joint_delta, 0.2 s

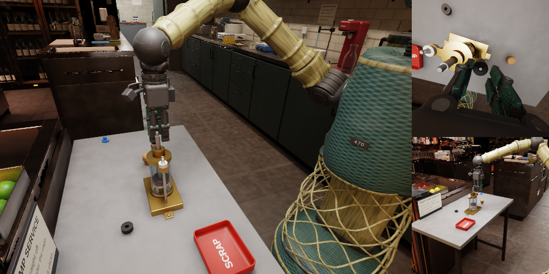R joints 141 34 30 91 -48 -70 -139, 797 -315 185, 1 0 -100, -25 -97 0, 35. Torso joints 480. Base. Camera 1037 230 496, -53 -70 -48, -81 59 3

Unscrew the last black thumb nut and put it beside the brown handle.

R502500506513496497513499 B500500499
